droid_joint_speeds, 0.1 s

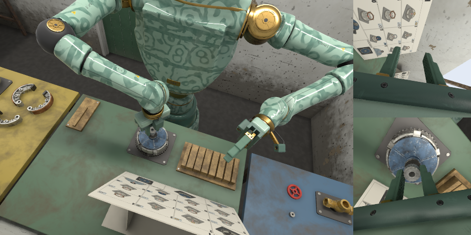R joints 98 12 -110 105 -117 83 -162, 380 -7 114, 0 0 -100, -79 62 0, 29. L joints 55 88 -77 135 -39 -24 35, 456 256 260, 84 -51 -17, 15 -8 99, 44. Torso joints 359. Base. Camera 742 126 807, -54 -8 -84, -29 95 10

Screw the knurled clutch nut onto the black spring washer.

[-0.07, -0.02, -0.05, -0.03, -0.05, -0.06, 0.03, 0.79, 0.00, 0.00, 0.00, 0.00, 0.02, 0.00, -0.02, 0.60, 0.000, 0.000, 0.000, 0.00]
